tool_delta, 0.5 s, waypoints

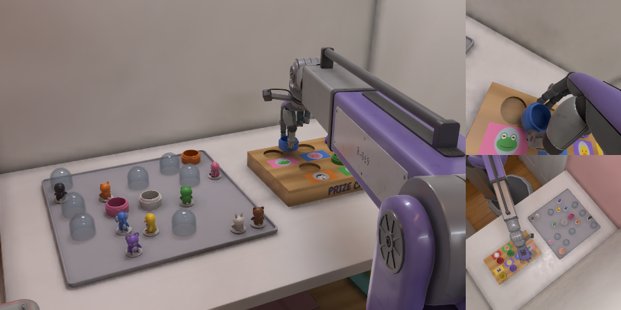R 139 522 1174, -1 100 -1, -6 1 100, 43, tips 15 16 122, 24 73 123, 6 74 123, -8 28 64, -17 31 57. Base. Camera 605, 0 43 90, 100 0 0

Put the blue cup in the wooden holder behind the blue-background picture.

R451535506499500500486t501519496i499490498m500489497r500500499l501500501 B500500501
